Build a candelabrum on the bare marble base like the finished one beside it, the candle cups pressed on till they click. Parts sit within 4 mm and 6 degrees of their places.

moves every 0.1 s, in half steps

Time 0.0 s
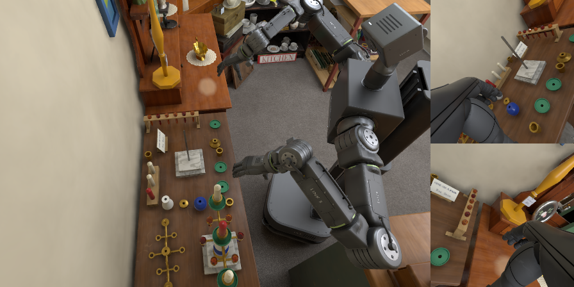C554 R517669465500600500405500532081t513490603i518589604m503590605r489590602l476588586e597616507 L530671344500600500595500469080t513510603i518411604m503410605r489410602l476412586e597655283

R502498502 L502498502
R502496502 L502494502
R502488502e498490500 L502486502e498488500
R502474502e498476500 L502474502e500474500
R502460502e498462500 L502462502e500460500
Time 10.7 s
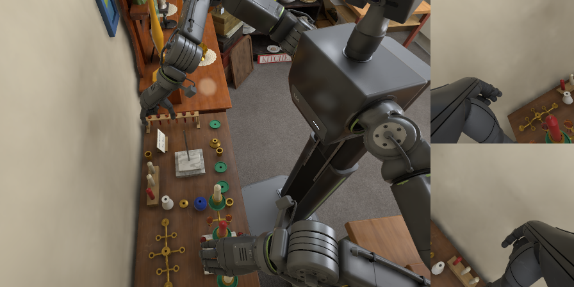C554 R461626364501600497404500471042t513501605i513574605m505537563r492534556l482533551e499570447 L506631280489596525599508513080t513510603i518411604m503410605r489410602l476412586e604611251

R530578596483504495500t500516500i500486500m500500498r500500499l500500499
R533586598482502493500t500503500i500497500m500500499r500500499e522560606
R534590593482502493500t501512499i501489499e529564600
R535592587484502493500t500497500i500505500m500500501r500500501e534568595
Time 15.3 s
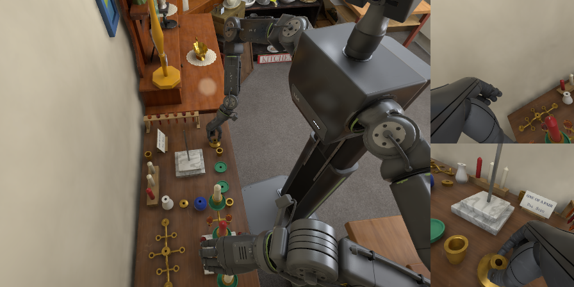C554 R500728420509591460402500478012t513522604i513555606m505537558r492533552l482533547e525629487 L506631281489596525599508513080t513510603i518411604m503410605r489410602l476412586e604612251

R498462498
R489436494500498500500m500500498r500500498l501501498
R471410487m500500498r500500498
R454392480500496500500
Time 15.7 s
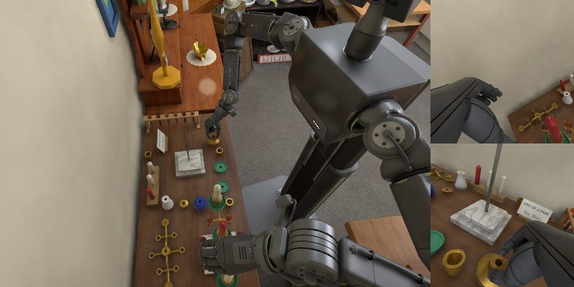C554 R498719419509591461402500478012t513522604i513555606m505537555r492533550l483534545e526623490 L506631281489596525599508513080t513510603i518411604m503410605r489410602l476412586e604612251

R443384478m500501498r500501498l500500499e501434518
R439380479498496500500
R441380477
R442380474
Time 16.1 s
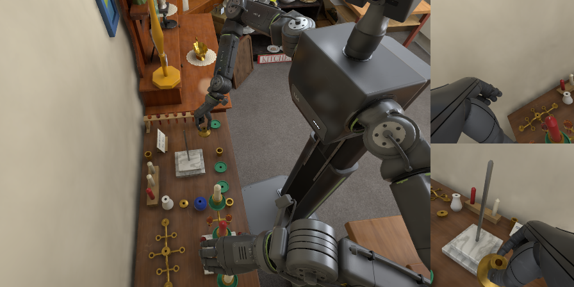C554 R487698416510591461403500476012t513522604i513555606m505538553r492534548l482534544e527612493 L506631281489596525599508513080t513510603i518411604m503410605r489410602l476412586e604612251

R445382468e503468506
R446384461500498500500e494476499
R447384457e482476491
R449390455
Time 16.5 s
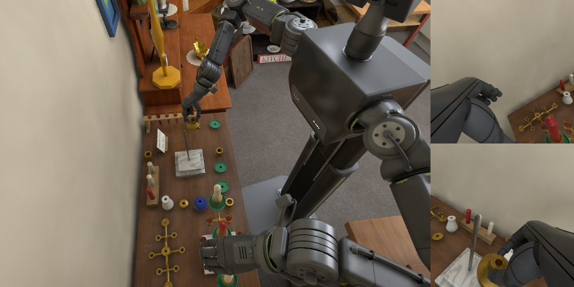C554 R477677409510591461403500475012t513522604i512555606m505538553r492534548l482534544e526607494 L506631281489596525599508513080t513510603i518411604m503410605r489410602l476412586e604612251

R457406457
R466428462498498500500
R480456471
R490478480
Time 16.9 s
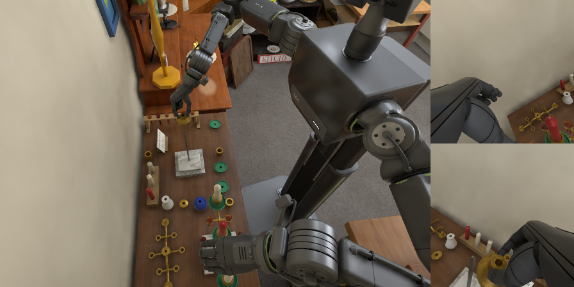C554 R470664402510591461403500474012t513522604i512555606m505538553r492534548l482534544e521603490 L506631281489596525599508513080t513510603i518411604m503410605r489410602l476412586e604612251

R498492490500500500500
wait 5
R502498502
hold
R504498501
hold
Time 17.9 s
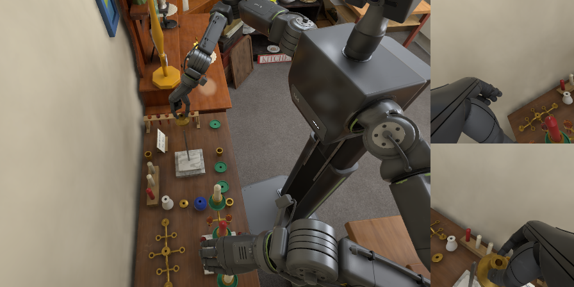C554 R469663401511591461403500474012t513522604i512555606m505538553r492534548l482534544e520602489 L506631281489596525599508513080t513510603i518411604m503410605r489410602l476412586e604612251

hold
R502498502
R504498497
R505500483500500502500
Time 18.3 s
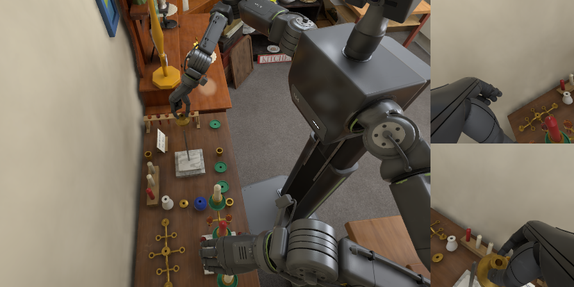C554 R469663401511591461403500474012t513522604i512555606m505538553r492534548l482534544e520602489 L506631281489596525599508513080t513510603i518411604m503410605r489410602l476412586e604612251

R510502466
R511504453501500504500
R511508453
R508514468
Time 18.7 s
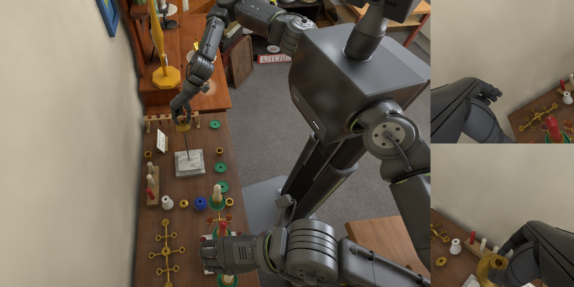C554 R470664394509592461403499474012t513522604i512555606m505538553r492534548l482534544e515603485 L506631281489596525599508513080t513510603i518411604m503410605r489410602l476412586e604612251

R507524484
R504538497
R502558502e487518486
R502580502e484530481
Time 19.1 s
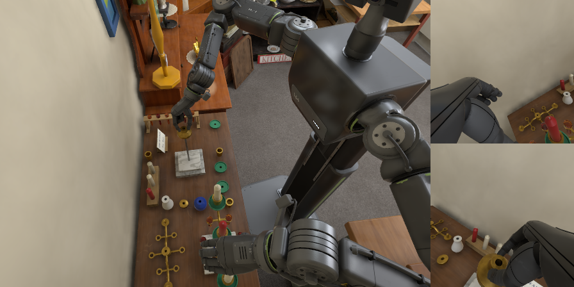C554 R471672392509592461403498474012t513522604i512555606m505538553r492534548l482534544e513606483 L506631281489596525599508513080t513510603i518411604m503410605r489410602l476412586e604612251

R502598502e483544477
R502610500500500502500e483552475
R502612502
R502610502
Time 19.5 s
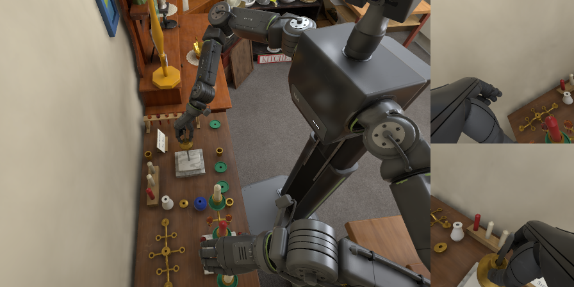C554 R471692391509592461403498474012t513522604i512555606m505538553r492534548l482534544e510614478 L506631281489596525599508513080t513510603i518411604m503410605r489410602l476412586e604612251

R502610502
R502610502
R502606502
R502590502
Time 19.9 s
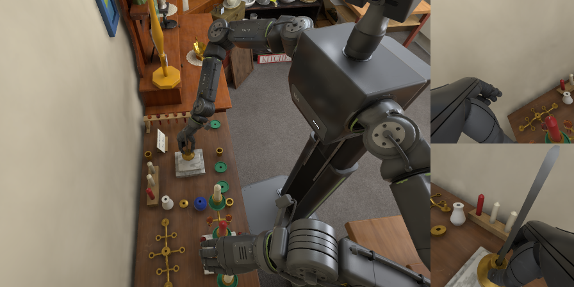C554 R471711391509592461403498474012t513522604i512555606m505538553r492534548l482534544e509626473 L506631281489596525599508513080t513510603i518411604m503410605r489410602l476412586e604612251

R502570502e501544475
R502546502e501528482
R502526502e500516488
hold
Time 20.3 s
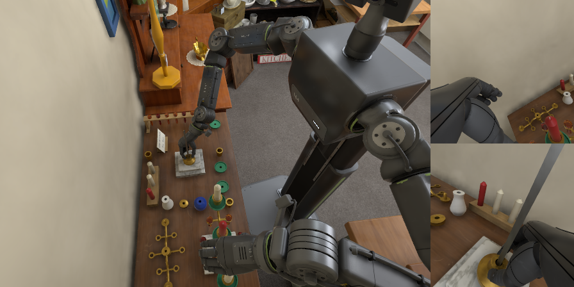C554 R471719391508592461403498474012t513522604i512555606m505538553r492534548l482534544e510633470 L506631281489596525599508513080t513510603i518411604m503410605r489410602l476412586e604612251

R500502502
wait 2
R501498504t500508498i502491497r500501499
Rt500502500i500498500r500501500
Rt500499500i500501500r500499500
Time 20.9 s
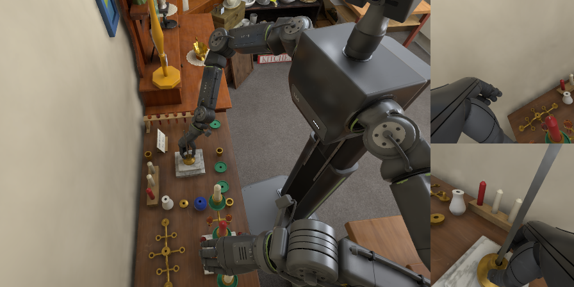C554 R471720392508592461403498474013t513521605i513556606m505538553r492535548l482534544e510633470 L506631281489596525599508513080t513510603i518411604m503410605r489410602l476412586e604612251

R501496504t500499500i499501500r500499500
R497486517t500498500i500502500
R494472532t500498500i500502500
R489448549500498498500t500494500i500507500m500500502r500500501l500500501
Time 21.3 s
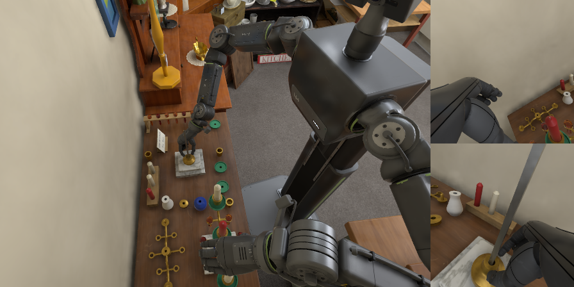C554 R470717395508592461403498474017t513519605i512558606m505538553r492534548l482534544e511631472 L506631281489596525599508513080t513510603i518411604m503410605r489410602l476412586e604612251

R488422553500496498500t500489500i500512500m500499505r500500503
R491394540500494498500t500485500i500515500m500498506r500499503l500499504
R498378523500494498500t500483500i500517500m500499506r500500505l500499503e505404540
R503368504500494498500t500484499i500516499m500500504e503404528
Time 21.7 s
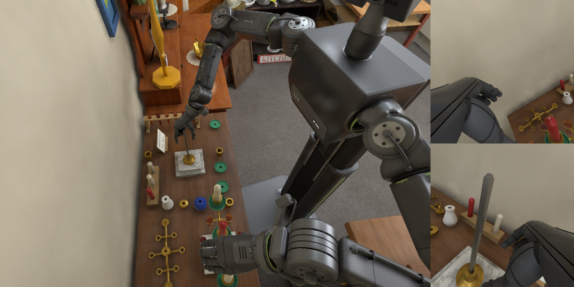C554 R469698402510592461404499471042t513502605i512577606m505536560r492533552l482533547e512618480 L506631281489596525599508513080t513510603i518411604m503410605r489410602l476412586e604612251

R506366489m500500503l500500501e506414523
R508366476500496498500t500495500m500500502r500500502l500500501e510432519
R510370466500494498500l500500501
R514384444500494498500l500500502
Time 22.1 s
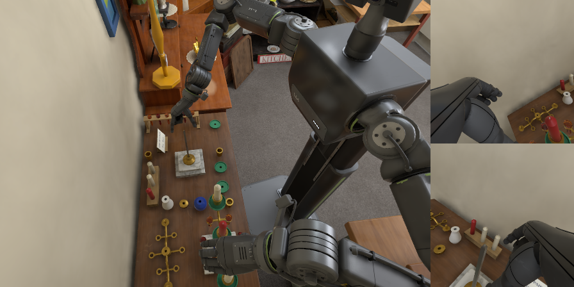C554 R470675397512592462405499469054t513494605i512584605m505536562r492533555l482533548e514605484 L506631281489596525599508513080t513510603i518411604m503410605r489410602l476412586e604612251

R520408423500494498500
R528458401500494498500
R534508392500494500500e434508419
R537554393500494500500
